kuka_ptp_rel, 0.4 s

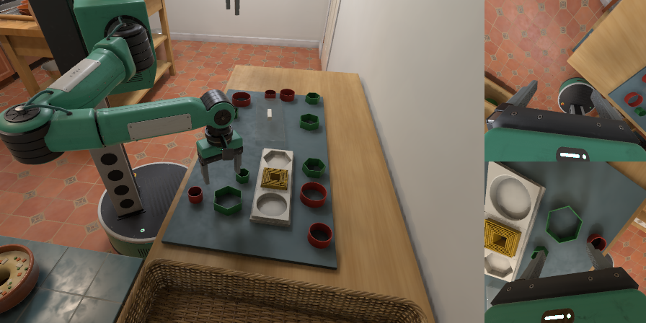R joints 95 128 -99 126 -96 87 -95, 214 -606 894, 1 0 -100, -100 -7 -1, 83. L joints 110 49 -96 95 104 -98 46, 602 292 1080, 0 0 -100, 0 -100 0, 110. Torso joints 584. Base. Camera 42 -1161 1448, 29 69 -66, 92 -39 0

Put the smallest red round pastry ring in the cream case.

R: PTP_REL {A1 -0.30, A2 10.09, A3 -1.07, A4 4.40, A5 -2.11, A6 -0.44, A7 -19.09}
L: PTP_REL {A1 -0.37, A2 0.03, A3 0.06, A4 0.09, A5 -0.25, A6 0.20, A7 0.04}
SET_torso({t1 3.0})
